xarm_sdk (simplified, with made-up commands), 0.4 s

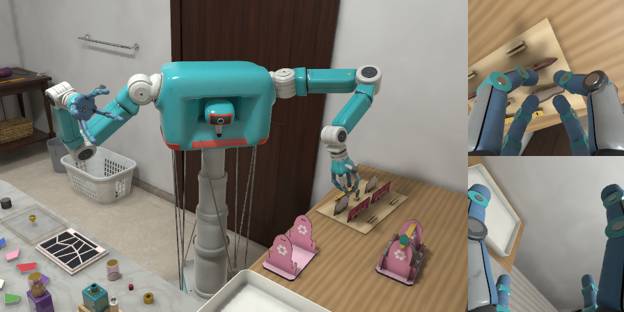R 359 -412 482, 83 56 -7, 55 -76 35, 126, tips 0 -73 123, 72 0 123, 0 72 123, -72 0 123. L 368 426 169, 14 34 -93, 74 -66 -13, 26, tips 0 20 123, 20 0 123, 0 -20 123, -20 0 123. Base. Camera 1455 -329 853, -87 25 -42, 26 97 4
right.set_servo_cartesian([359.0, -412.2, 481.7, 101.4, -69.3, 113.4])
right.set_gripper_position(850)
right.move_thumb(0.0, -72.6, 123.2)
right.move_index(72.4, 0.0, 123.3)
right.move_middle(0.0, 72.4, 123.3)
right.move_ring(-72.4, 0.0, 123.3)
left.set_servo_cartesian([367.8, 426.1, 169.5, -171.8, -20.2, 45.5])
left.set_gripper_position(175)
left.move_thumb(0.0, 19.5, 123.3)
left.move_index(19.5, 0.0, 123.3)
left.move_middle(0.0, -19.8, 123.2)
left.move_ring(-19.5, 0.0, 123.3)
base.move(0.0, 0.0, 0.0)

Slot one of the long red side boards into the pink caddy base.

right.set_servo_cartesian([358.9, -412.3, 481.9, 101.4, -69.3, 113.4])
left.set_servo_cartesian([335.4, 500.0, 155.3, -177.4, -10.4, 60.8])
left.set_gripper_position(174)
left.move_index(19.4, 0.0, 123.4)
left.move_middle(0.0, -19.7, 123.2)
left.move_ring(-19.4, 0.0, 123.3)
base.move(0.2, 0.0, 0.0)
